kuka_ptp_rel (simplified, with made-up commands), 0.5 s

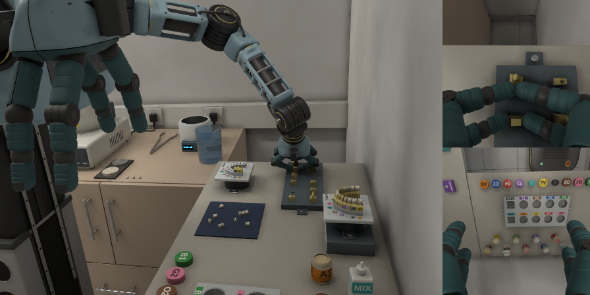R joints 20 107 -2 124 -66 96 122, 341 -360 375, 0 0 -100, 0 100 0, 112, tips 19 -66 131, 19 66 131, -19 66 131, -19 -66 131. L joints 78 42 -122 78 -116 71 53, 477 391 19, 0 51 -86, 100 1 0, 0, tips 19 7 109, 19 -8 109, -19 -15 108, -19 14 108. Torso joints 831. Base. Camera 541 -655 489, -24 90 -36, 97 23 -8

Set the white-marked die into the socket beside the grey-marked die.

R: PTP_REL {A1 0.35, A2 -0.03, A3 -0.30, A4 0.08, A5 -0.01, A6 0.04, A7 0.00}
L: PTP_REL {A1 5.27, A2 4.05, A3 1.46, A4 6.80, A5 2.22, A6 6.43, A7 1.58}
L: GRIP(0.1)
L: SET_thumb({thumb_x 0.0, thumb_y -1.0, thumb_z -0.7})
L: SET_index({index_x 0.0, index_y 0.6, index_z 0.9})
L: SET_middle({middle_x 0.0, middle_y 0.8, middle_z 0.8})
L: SET_ring({ring_x 0.0, ring_y 0.1, ring_z 0.8})
